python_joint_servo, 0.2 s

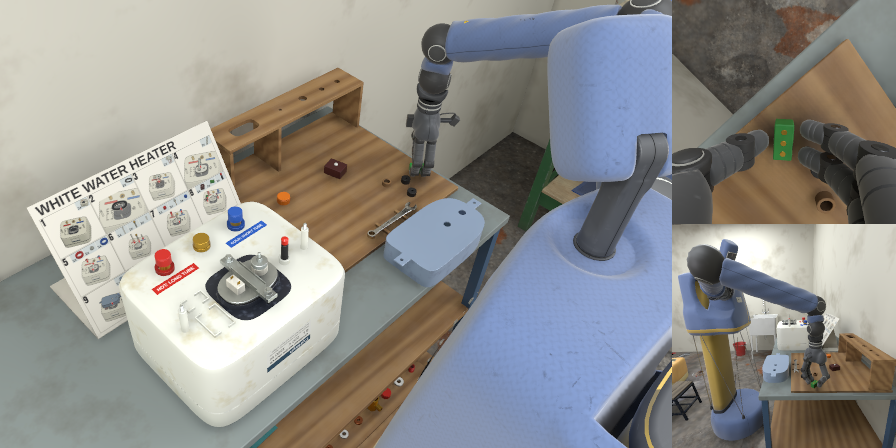R joints 105 64 -125 94 -68 5 -20, 713 -594 40, 0 0 -100, -76 65 0, 31, tips 0 -28 177, 15 26 178, -15 26 178. Torso joints 705. Base. Camera -84 528 1113, 50 -52 -70, -67 -74 7
arm.servo_j([1.835, 1.124, -2.190, 1.648, -1.183, 0.080, -0.352])
arm.gripper.move(0.031)
arm.move_thumb(0.000, -0.028, 0.177)
arm.move_index(0.015, 0.026, 0.178)
arm.move_middle(-0.015, 0.026, 0.178)
torso.move(0.705)
base.move(0.000, 0.000, 0.000)

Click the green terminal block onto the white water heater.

arm.gripper.move(0.022)
arm.move_thumb(0.000, -0.023, 0.177)
arm.move_index(0.015, 0.021, 0.178)
arm.move_middle(-0.015, 0.021, 0.178)
